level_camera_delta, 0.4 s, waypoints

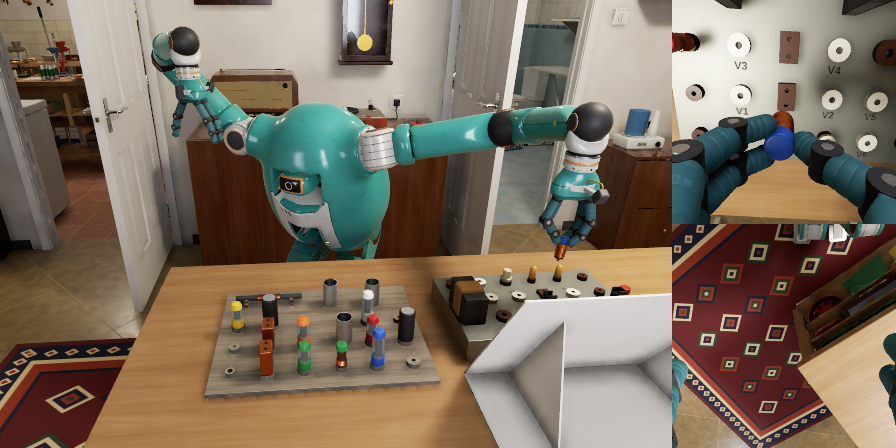R -380 295 1233, 0 100 0, 89 0 -46, 126, tips 0 -75 146, 12 74 147, -12 74 147. L 462 411 836, 0 100 0, -99 0 -10, 9, tips 0 13 144, 12 -13 146, -12 -13 146. Base. Camera 610, 0 41 91, 100 0 0

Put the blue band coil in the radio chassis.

R500500500 L591523516500499499491t500481490i500517492m500515494 B500500500
